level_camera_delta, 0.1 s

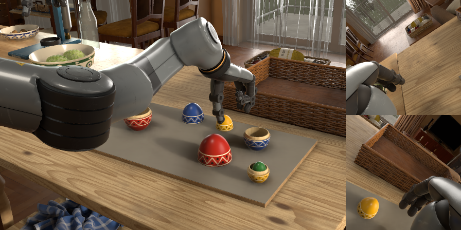R 109 408 920, 5 100 5, 75 -7 66, 56, tips 17 12 124, 27 85 124, 6 84 125, -13 40 66. L -322 192 1106, 0 100 0, -45 0 -89, 96, tips 17 13 122, 29 -106 123, 6 -107 125, -18 -107 121. Base. Camera 490, -2 41 91, 100 5 0

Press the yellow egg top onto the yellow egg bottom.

R491508542501501498495t500501500i500499500m500498500r500500500 L500500500 B500500500
